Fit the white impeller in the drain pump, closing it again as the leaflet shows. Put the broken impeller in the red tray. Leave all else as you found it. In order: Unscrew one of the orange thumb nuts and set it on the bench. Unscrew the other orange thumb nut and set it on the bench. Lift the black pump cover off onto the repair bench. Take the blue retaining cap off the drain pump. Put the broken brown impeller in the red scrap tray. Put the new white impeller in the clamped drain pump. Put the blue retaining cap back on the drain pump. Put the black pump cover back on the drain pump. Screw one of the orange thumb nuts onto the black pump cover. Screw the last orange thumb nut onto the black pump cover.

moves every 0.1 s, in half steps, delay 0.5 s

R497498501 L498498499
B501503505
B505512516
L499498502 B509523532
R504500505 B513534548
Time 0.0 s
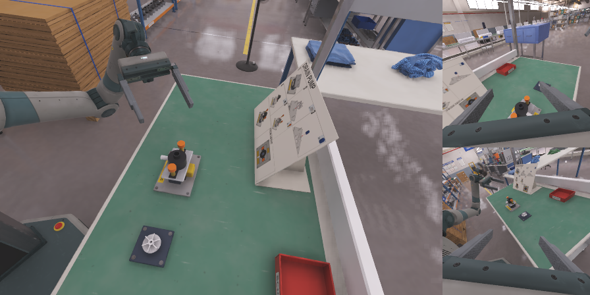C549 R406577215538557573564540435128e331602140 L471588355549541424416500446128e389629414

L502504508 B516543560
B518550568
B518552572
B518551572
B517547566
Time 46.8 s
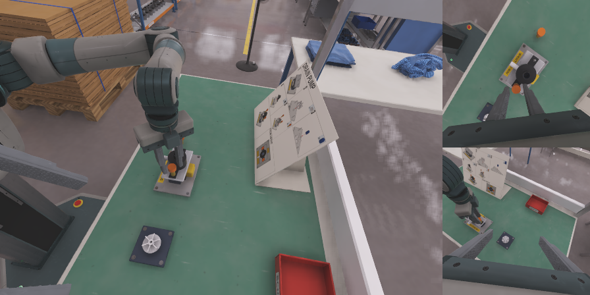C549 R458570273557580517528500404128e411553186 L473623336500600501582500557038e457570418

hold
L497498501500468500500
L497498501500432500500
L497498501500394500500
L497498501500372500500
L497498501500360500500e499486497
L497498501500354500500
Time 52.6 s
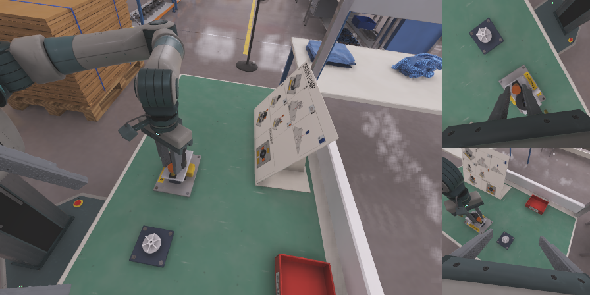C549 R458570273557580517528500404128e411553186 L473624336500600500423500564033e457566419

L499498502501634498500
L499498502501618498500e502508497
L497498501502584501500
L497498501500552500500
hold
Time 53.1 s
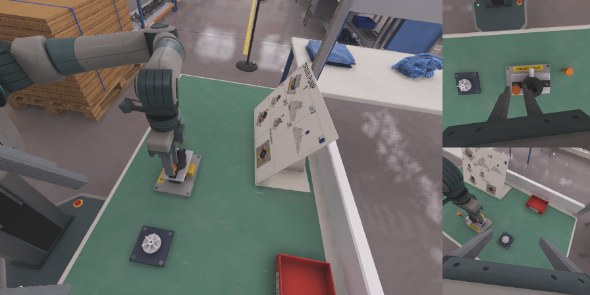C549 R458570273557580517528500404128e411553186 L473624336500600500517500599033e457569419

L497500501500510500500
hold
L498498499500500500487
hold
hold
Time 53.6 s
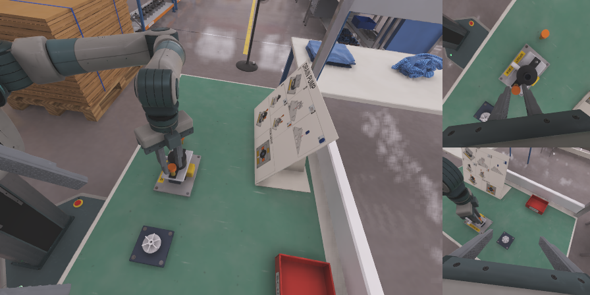C549 R458570273557580517528500404128e411553186 L473624336500600500580500561033e457571418

L500498500500500500493
hold
hold
hold
L499498502500468500500
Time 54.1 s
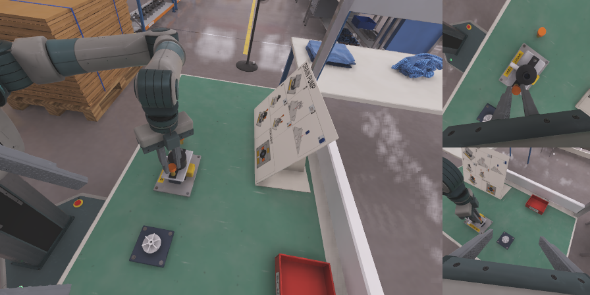C549 R458570273557580517528500404128e411553186 L473624336500600500582500557024e457571418

L499498502500432500500
L499498502500394500500
L500498500500370500500e498488503
L500498500500358500500
L500498500500352500500
L499498502500350500500
L499498502500350500500
L499498502500350500500e498482499
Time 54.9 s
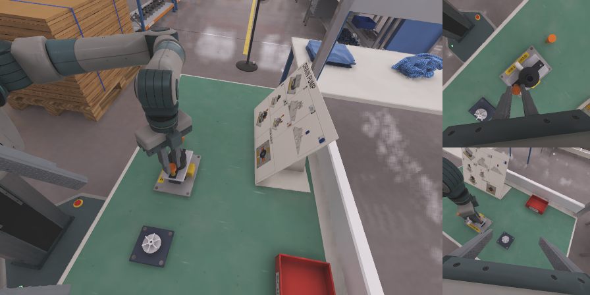C549 R458570273557580517528500404128e411553186 L473624336500600500563500578024e457571418

L499498502500350500500
L499498502500350500500
L499498502502350501500
L499498502502350501500
L498498503502352501500
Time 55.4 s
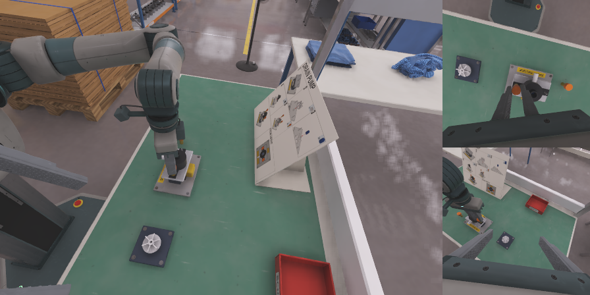C549 R458570273557580517528500404128e411553186 L473624336500600500467500594024e457568419

L498498503502352501500e498484499
L498498503502352501500
L498496503502350501500
L498496503502350501500
L498496503502352501500
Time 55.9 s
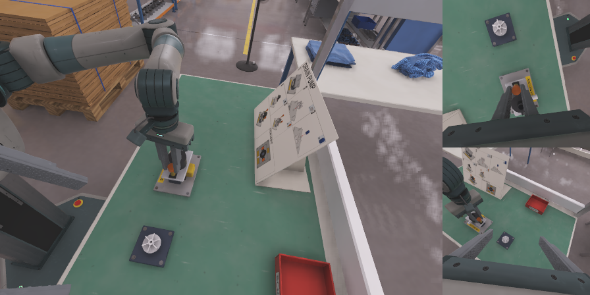C549 R458570273557580517528500404128e411553186 L473624336500600500402500518024e456565419

L496496503502352501500e498480495
L496496503500352500500
L496496503503352499500
L496496503502352501500
L496496503502354501500e497478496
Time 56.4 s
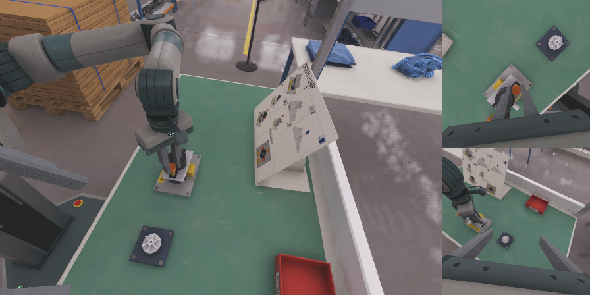C549 R458570273557580517528500404128e411553186 L473624336500600500435500424024e456562419

L497496501502364501500
L497496501502382501500
L497498501502416501500
L497498501502448501510
L497498501502474501508
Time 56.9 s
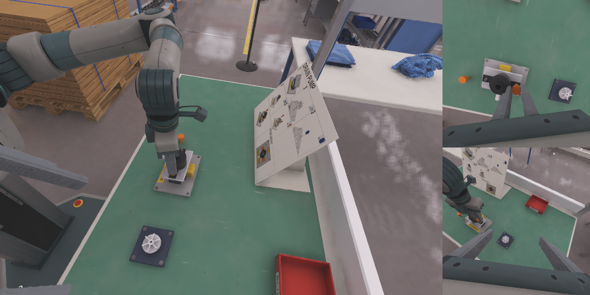C549 R458570273557580517528500404128e411553186 L473624336500600500533500406024e455558419

hold
hold
hold
hold
L499498502498534499500
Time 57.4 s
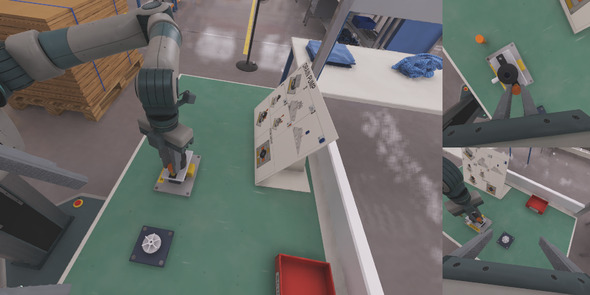C549 R458570273557580517528500404128e411553186 L473624336500600500589500454033e455555419

L499498502498568499500
L499498502500606500500
L498498499500628500500
L498498499500642500500e505516496
L497498501500646500500
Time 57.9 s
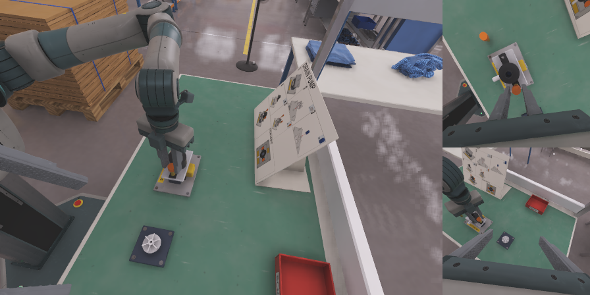C549 R458570273557580517528500404128e411553186 L473624336499600500591501458032e455555419

L497498501498648499500
L497498501498648499500
L497500501500648500500
L500498500500648500500e505518496
L498498499500648500500
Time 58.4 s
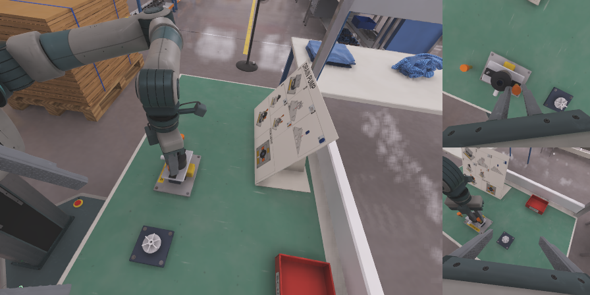C549 R458570273557580517528500404128e411553186 L473624336500600500534500406032e455558419

L497498501500648500500
L497498501500650500500
L497498501500650500500e503516499
L500498500500648500500
L497500501500648500500
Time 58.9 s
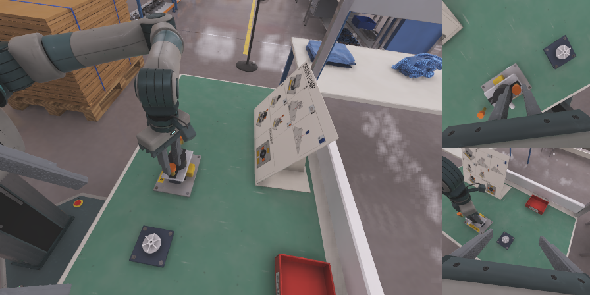C549 R458570273557580517528500404128e411553186 L473624336500600500436500423032e456562419

L497500501500648500500
L497498501499648502500e503512495
L499498502500648500500
L499498502500648500500
L497498501500648500500
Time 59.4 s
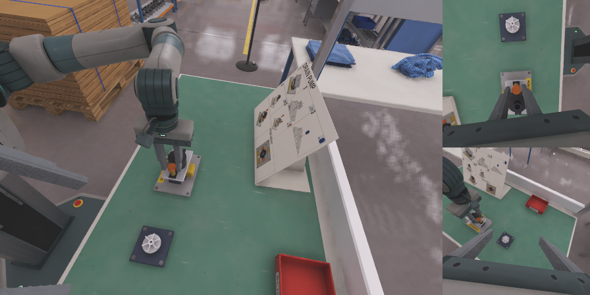C549 R458570273557580517528500404128e411553186 L473624336500600500401500517032e456565419

L497498501500648500500
L498498499500648500500
L498498499500646500500e503512495
L499498502500636500500
L499498502500618500500
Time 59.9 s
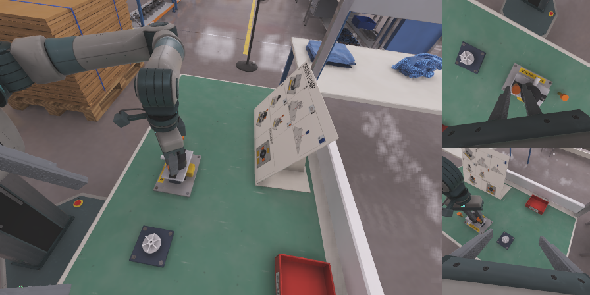C549 R458570273557580517528500404128e411553186 L473624336500600500465500594032e457567419

L499498502500584500500
L498498499501552498500
L498498499
hold
hold
